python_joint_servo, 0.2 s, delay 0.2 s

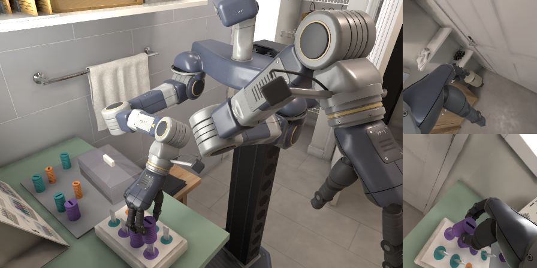R joints -7 83 -74 82 44 -92 68, 486 143 166, 2 1 -100, 97 23 2, 31, tips 15 24 124, 24 70 125, 6 70 125, -10 43 56, -22 42 51. L joints 9 113 46 61 -90 -101 -4, 420 548 455, -1 0 -100, -26 -97 0, 96, tips 15 12 123, 21 -106 124, 4 -106 125, -13 -107 122, -28 -104 102. Torso joints 576. Base. Camera 725 605 736, -57 -64 -51, -76 65 3
right.servo_j([-0.128, 1.443, -1.290, 1.433, 0.762, -1.600, 1.194])
right.gripper.move(0.031)
right.move_thumb(0.015, 0.024, 0.124)
right.move_index(0.024, 0.070, 0.125)
right.move_middle(0.006, 0.070, 0.125)
right.move_ring(-0.010, 0.043, 0.056)
right.move_little(-0.022, 0.042, 0.051)
left.servo_j([0.153, 1.970, 0.803, 1.070, -1.564, -1.770, -0.075])
left.gripper.move(0.096)
left.move_thumb(0.015, 0.012, 0.123)
left.move_index(0.021, -0.106, 0.124)
left.move_middle(0.004, -0.106, 0.125)
left.move_ring(-0.013, -0.107, 0.122)
left.move_little(-0.028, -0.104, 0.102)
torso.move(0.576)
base.move(0.000, 0.000, 0.000)

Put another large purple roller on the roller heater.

right.servo_j([-0.125, 1.435, -1.294, 1.440, 0.755, -1.596, 1.201])
right.gripper.move(0.016)
right.move_thumb(0.017, 0.041, 0.120)
right.move_index(0.023, 0.061, 0.123)
right.move_middle(0.006, 0.061, 0.122)
right.move_little(-0.021, 0.041, 0.051)
